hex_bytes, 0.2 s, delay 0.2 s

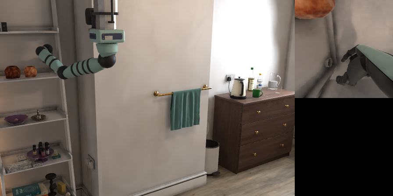R -775 348 2487, 33 68 65, -82 -14 55, 30, tips 15 15 124, 23 78 126, 5 44 75, -11 40 66, -27 37 60. Base. Camera 1703, 0 25 97, 100 -1 0

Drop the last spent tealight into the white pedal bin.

82C8B18A576E86278CAF3800800800800800800800800800800800800800800800800800800
